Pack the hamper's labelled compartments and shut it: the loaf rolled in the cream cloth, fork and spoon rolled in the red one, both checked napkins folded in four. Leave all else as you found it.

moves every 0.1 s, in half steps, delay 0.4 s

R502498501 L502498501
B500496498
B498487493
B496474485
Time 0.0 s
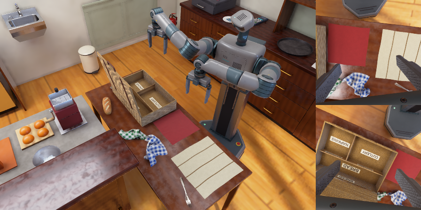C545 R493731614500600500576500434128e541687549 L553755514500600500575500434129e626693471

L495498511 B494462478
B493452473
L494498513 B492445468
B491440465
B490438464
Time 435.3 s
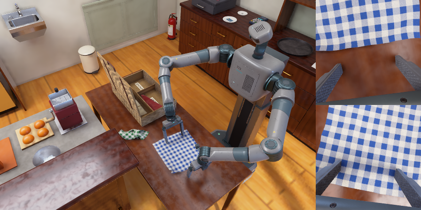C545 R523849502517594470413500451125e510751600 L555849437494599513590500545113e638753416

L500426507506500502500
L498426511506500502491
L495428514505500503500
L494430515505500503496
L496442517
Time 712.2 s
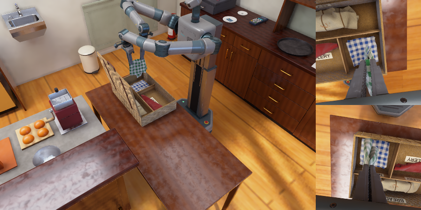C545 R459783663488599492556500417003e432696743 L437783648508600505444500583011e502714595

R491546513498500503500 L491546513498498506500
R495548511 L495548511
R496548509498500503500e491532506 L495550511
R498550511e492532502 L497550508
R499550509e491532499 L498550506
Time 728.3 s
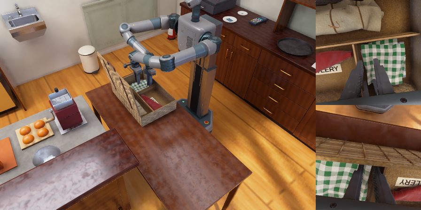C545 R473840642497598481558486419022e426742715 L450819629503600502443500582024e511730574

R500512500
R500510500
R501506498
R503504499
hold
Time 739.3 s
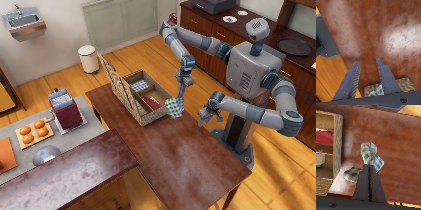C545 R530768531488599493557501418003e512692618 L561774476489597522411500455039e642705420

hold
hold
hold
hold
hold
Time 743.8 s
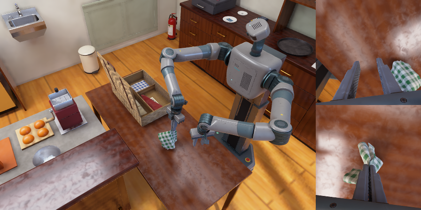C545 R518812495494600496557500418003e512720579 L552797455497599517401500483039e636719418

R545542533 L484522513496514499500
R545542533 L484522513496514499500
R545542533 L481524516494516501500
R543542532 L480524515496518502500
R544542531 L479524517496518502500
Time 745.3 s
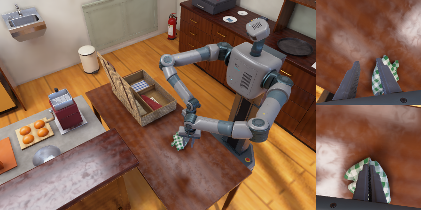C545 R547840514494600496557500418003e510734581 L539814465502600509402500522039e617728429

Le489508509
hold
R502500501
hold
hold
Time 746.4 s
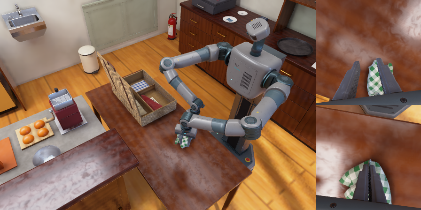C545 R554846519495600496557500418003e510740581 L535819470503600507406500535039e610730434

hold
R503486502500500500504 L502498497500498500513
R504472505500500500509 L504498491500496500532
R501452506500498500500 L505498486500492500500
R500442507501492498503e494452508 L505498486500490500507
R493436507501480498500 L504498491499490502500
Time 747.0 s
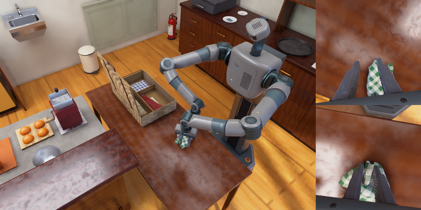C545 R554846520494600496557500418022e510741581 L535819470503600507406500535039e610730434

R486438510501468498503 L504498498499492502505
R475442512504462498500 L506500502500492500500
R464446514504460498500 L507502505500492500505
R454450514504460498500 L508504506500494500500
R451456515502462497503 L510504507500494500500
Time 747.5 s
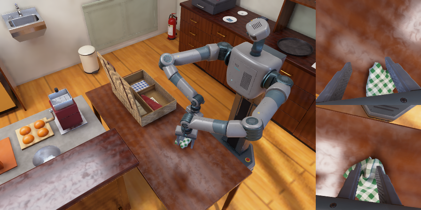C545 R553836521495600496562500422037e509733583 L536819468502600507404500529083e611730433

R458466512501470498500 L510502507
R466478511501478498500 L510502507500496500500
R479488505
R491494503 L505500503500500500503
L504498501500500500500
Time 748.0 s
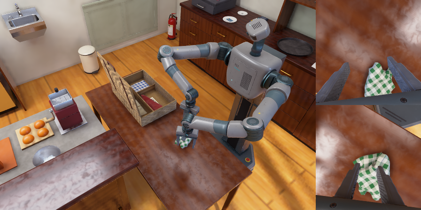C545 R545826523498600497582500443040e508723591 L537819468502600507403500524088e612730432

hold
hold
hold
L502498501
hold
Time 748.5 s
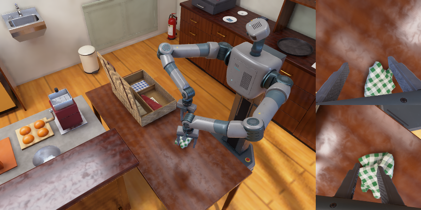C545 R541824524499600497586500449040e507721595 L538820469502600507403500523091e613731432

hold
R499496504500504500500 L500504510500494500494
R496494509500512500500 L499512519497488501483
R491492516503520499500e497492515 L496524531497478501500
R490490522503526499500e497492518 L494532540496472499488
R486486524503532499500e498492520 L492538543494468501500
R485484526501534498500e497496529 L494540544494466501488
R485484526502536497500e498492528 L496542541494464501500
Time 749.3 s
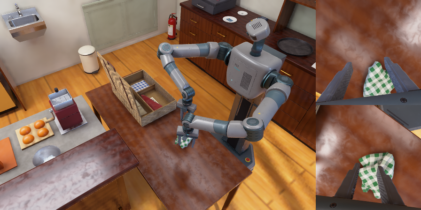C545 R541823525498600497585500447040e507721596 L538821470501600507402500520074e612731432

R485484526502538497500e498494528 L497544537494464501496
R483484525503540499500 L497544532497470501500
R482482522502540501500 L500542529497478501497
R484482520500542500500 L502540526497482501500
R485482519500542500500 L501538523497486501497
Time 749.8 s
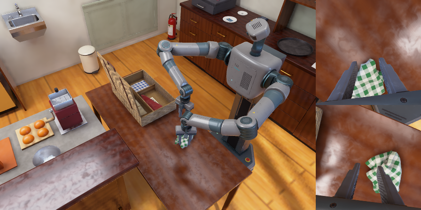C545 R537821530499600499571500429040e507719601 L536829479500600503400500497050e607734437

R483482517500542500500 L501540516497488501500
R483482517500542500500 L500540510500490500500
R481484516500542500500 L502540504
R483484515500540500500e502490518 L503540502500496500500
R486486513500534500500 L503534502
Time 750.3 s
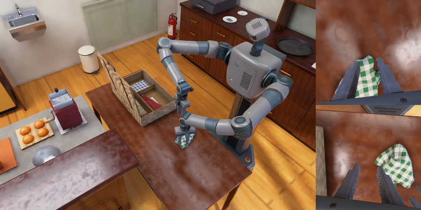C545 R533818534500600500546500411040e506717608 L535838485500600500402500479040e602739441

R492488509502526501500 L502524501
R497492505 L503514499
hold
R502498501500502500500 L503500499
R503498499
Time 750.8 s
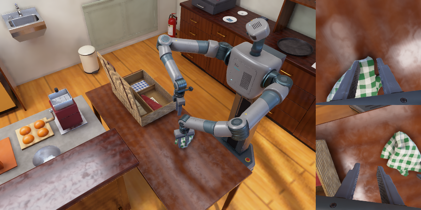C545 R529815537500600500520500402040e506715613 L535846486500600500403500475040e601745444

hold
hold
hold
hold
R504498498
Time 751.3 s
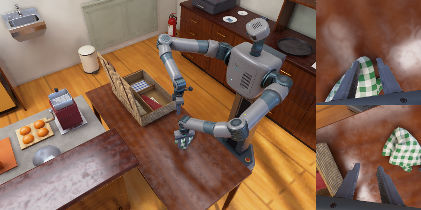C545 R528814538500600500511500401040e506714614 L535849486500600500403500475040e601747444

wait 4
L503500499
L503502499
L503504499
L503504499
hold
hold
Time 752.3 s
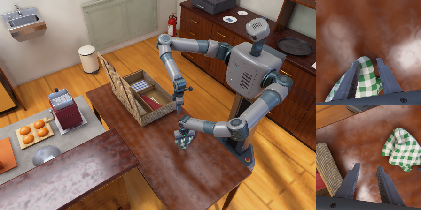C545 R528814538500600500511500401040e506714614 L535849486500600500403500475040e601747444

L502500501
hold
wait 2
L504498501500500500490
L507498500
L511498502500500500482
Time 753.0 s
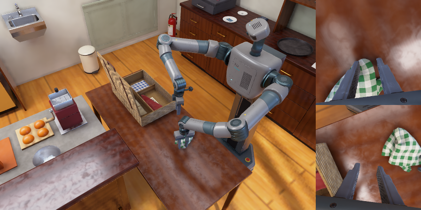C545 R528814538500600500511500401040e506714614 L535850486500600500403500475040e601747444

L513498502
L513498502500500500490
L513498502
L513498502500500500495
L513498502500500500495
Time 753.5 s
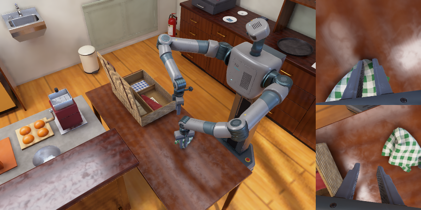C545 R528814538500600500511500401040e506714614 L536850486500600500403500475021e601747444

L513498502
hold
hold
L504498501
hold
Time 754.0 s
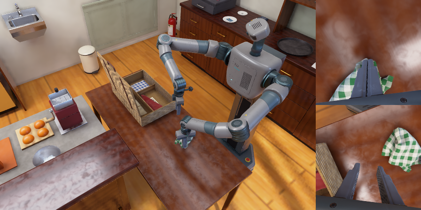C545 R528814538500600500511500401040e506714614 L538850487500600500403500475000e602747443

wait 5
L502494501
L502488501499500502507
L502482501
L500480500500500500509
L497478501
L496478499502500501520
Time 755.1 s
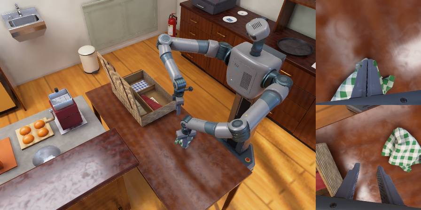C545 R528814538500600500511500401040e506714614 L539850487501600500403500475000e602747443

L491480499
L489484498500500500508
L489488498
L491490499
hold
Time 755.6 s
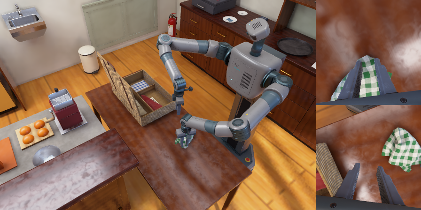C545 R528814538500600500511500401040e506714614 L538846487500600500403500475029e602745442

L498496499
hold
hold
hold
L507500500500496500500
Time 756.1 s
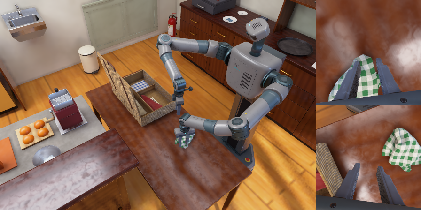C545 R528814538500600500511500401040e506714614 L536844487500600500403500475037e601744443

L511504502500490500495e499500502
L515508503500482500500
L518512503499478502500
L516518501499482502500
L513520502500488500500
L509518501
L506514502
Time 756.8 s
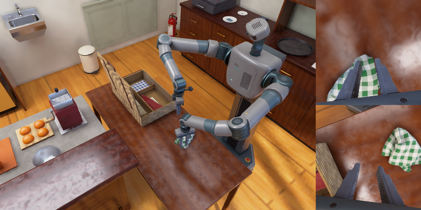C545 R528814538500600500511500401040e506714614 L537845487500600500405500469032e601743443

L504508501
hold
hold
hold
hold
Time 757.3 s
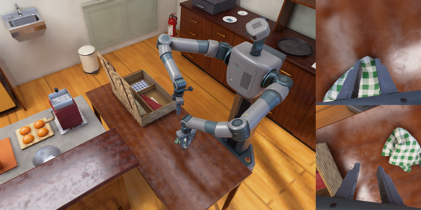C545 R528814538500600500511500401040e506714614 L539849488500600500408500462032e602746443

hold
L503500499
L503502499
L503504499
L503504499
L502504501
L502504501
L503506499
L503504499502500501494
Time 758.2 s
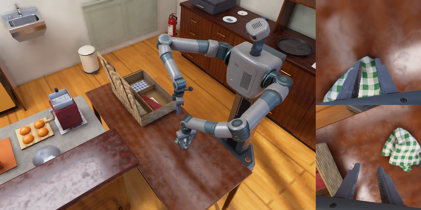C545 R528814538500600500511500401040e506714614 L539850487500600500408500462032e602746443

hold
R501498498
L503504499499500502497
hold
hold
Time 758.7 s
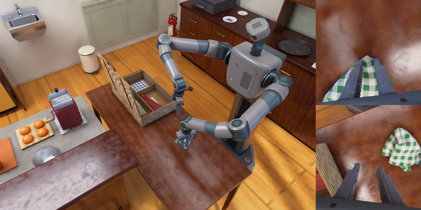C545 R528814538500600500511500401040e506714614 L539851488500600500407500462026e602747443

L503502499500500500496
hold
L501504498
hold
L503502499499500502494
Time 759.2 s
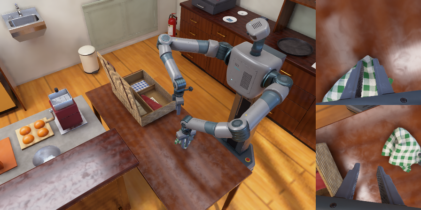C545 R528814538500600500511500401040e506714614 L539851488500600500407500462020e602747443

hold
hold
L503504499
L503504499500500500493
L503504499500500500493
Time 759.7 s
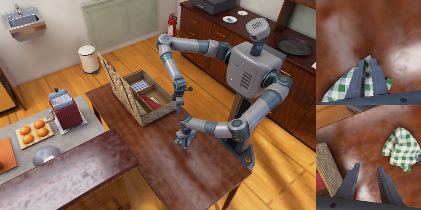C545 R528814538500600500511500401040e506714614 L539851488500600500407500462014e602747443

L503504499500500500495
hold
L503502499
hold
L503504499
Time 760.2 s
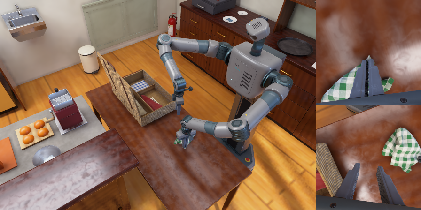C545 R528814538500600500511500401040e506714614 L539851488500600499407500462004e602747443

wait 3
R499494502499506497500 L503490502502498501500
R495490504499514494500 L505472503503498502500
R490486508500526490500 L505450506506496502500
R489482509501532488500 L506432512508496503500
R488482511500532486500 L507424517508496503500
R489482509499528484500 L509422518507496505500
R490484510497526486500 L507422522508494503500
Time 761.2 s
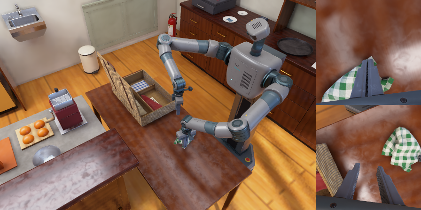C545 R528813538501600500508500400040e506714615 L539849488500600500408500461002e602746442

R492486509497526486500 L506424526506494502500
R493488510497526486500 L507424529506494502500
R494488508496524485500 L508426530508494503500
R494486508496524485500 L507426529508494503500
R494486505495524487500 L507426529508494503500e504458498
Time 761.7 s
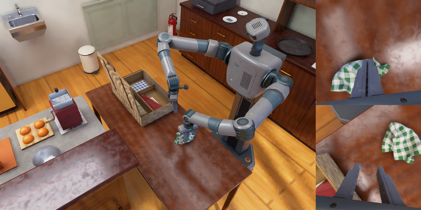C545 R525810540512599498487499401040e507716622 L540834491497600505409499458002e605738438

R495486507496524488500 L505424528508494503500e503460499
R495486507495524487500 L506422526508494503500
R495484507495522487500 L506422523507496505500
R495484507495520487500 L505422521507496505500
R497482505494518488500e505504528 L506422519507496505500
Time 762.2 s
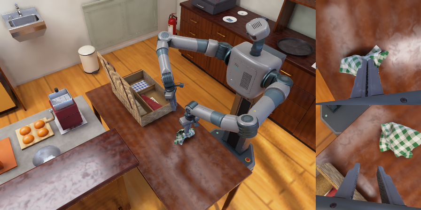C545 R523807542522597492468499405040e507718629 L541819497495599510411500454002e607730437

R497482505492518487500e507502529 L507422517508496503500
R497480505492518487500e507504529 L506420516508496503500
R495482507492520487500e507508532 L505420518508496503500
R497482505492520490500e507510529 L505420518508496506500
R497482505492518490500 L504422515508496506500
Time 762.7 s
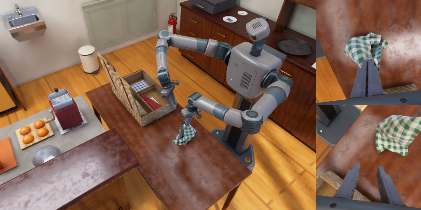C545 R521804544529594484454500411040e508720637 L541802502491599514413499451002e609721436

R498482503492518487500 L505422513508496506500
R497482501492518487500 L504420512508496503500
R497484501491518489500 L504420512508496503500
R499486502491516489500 L501420513508496503500
R498486503490514490500 L500420510507496505500
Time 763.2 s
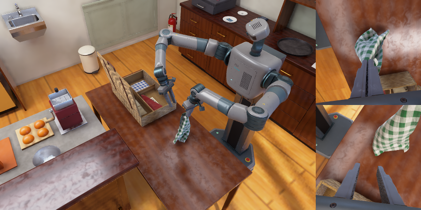C545 R520801545534590474442499419040e510721644 L542786506488597520414499448002e612713435

R499486502490514490500 L500420510507498505500
R499486502491514492500 L502420508505498503500
R500486500491514492500 L503420509505498503500
R500486500491514492500 L502420508505498503500
R500486500490514490500 L500418510507498505500
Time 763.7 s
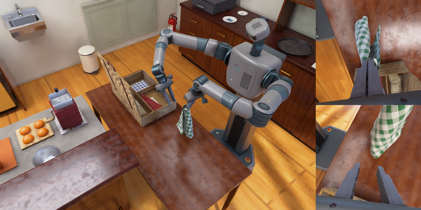C545 R518798545538585464432500427040e512723651 L542769509484596524416500446002e615706434

R500488500490514490500 L500420507507498505500
R500488500490512490500 L500422507507498505500
R501490498490510493500 L501434506
R501492498493508495500 L502448504503498502500
L503470502
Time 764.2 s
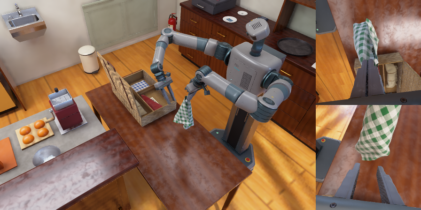C545 R518795546540579454425500434040e514726657 L541752511481594528417500444002e617698436

R503496499
hold
hold
hold
hold
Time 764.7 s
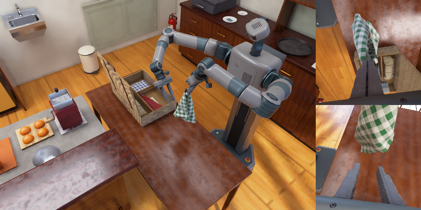C545 R517794546540575446420500440040e516728661 L541739512479593531418500443002e619693437

hold
hold
hold
hold
hold
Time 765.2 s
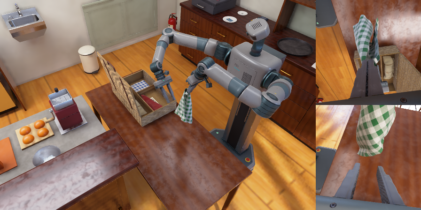C545 R517794546540574446420500440040e516728662 L541739512479593531418500443002e619693437

hold
hold
hold
hold
hold
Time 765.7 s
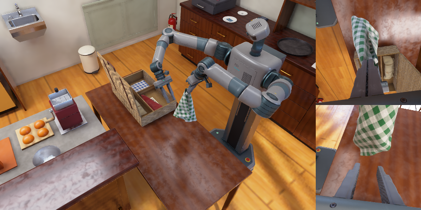C545 R517794546540574446420500440040e516728662 L541739512479593531418500443002e619693437

hold
hold
hold
hold
hold
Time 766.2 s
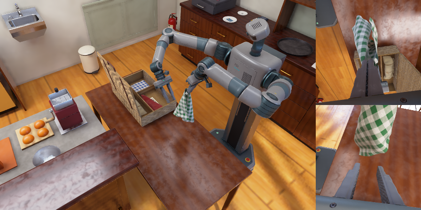C545 R517794546540574446420500440040e516728662 L541739512479593531418500443002e619693437

hold
hold
hold
hold
hold
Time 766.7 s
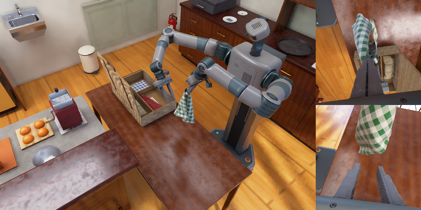C545 R517794546540574446420500440040e516728662 L541739512479593531418500443002e619693437

hold
hold
hold
hold
hold
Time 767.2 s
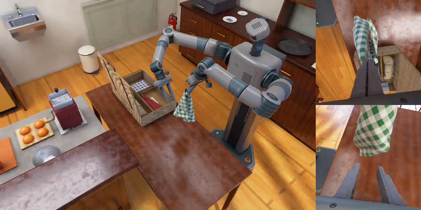C545 R517794546540574446420500440040e516728662 L541739512479593531418500443002e619693437

hold
hold
hold
hold
hold
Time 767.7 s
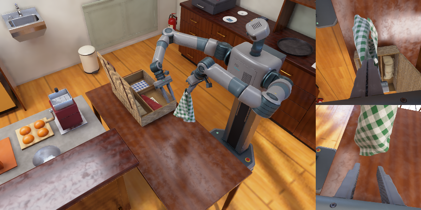C545 R517794546540574446420500440040e516728662 L541739512479593531418500443002e619693437

hold
hold
hold
hold
hold
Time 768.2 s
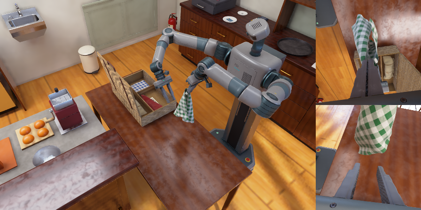C545 R517794546540574446420500440040e516728662 L541739512479593531418500443002e619693437

hold
hold
hold
hold
hold
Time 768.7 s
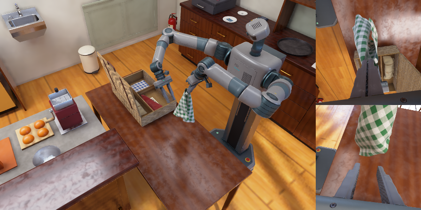C545 R517794546540574446420500440040e516728662 L541739512479593531418500443002e619693437

hold
hold
hold
hold
hold
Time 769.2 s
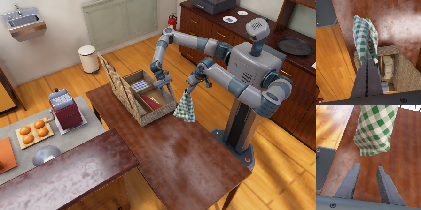C545 R517794546540574446420500440040e516728662 L541739512479593531418500443002e619693437

hold
L506498499500506500500
R502498497498498499500 L506498499500514500500
R501498496498496499500 L506498499497522501500
R499498494498494499500 L504498501496528499500
